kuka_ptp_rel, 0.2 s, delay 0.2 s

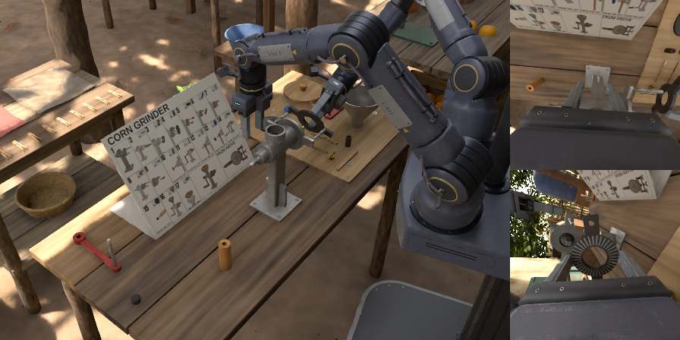R joints 33 49 19 110 59 44 100, 467 -89 977, 23 91 -34, 24 -39 -89, 88. L joints -18 47 -6 72 -16 67 7, 567 107 1042, 0 0 -100, -25 -97 0, 43. Torso joints 593. Base. Camera 93 1148 1856, 32 -70 -64, -91 -41 -1

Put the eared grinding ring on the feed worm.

R: PTP_REL {A1 0.58, A2 2.76, A3 1.75, A4 0.77, A5 3.64, A6 2.81, A7 2.24}
R: GRIP(77.7)
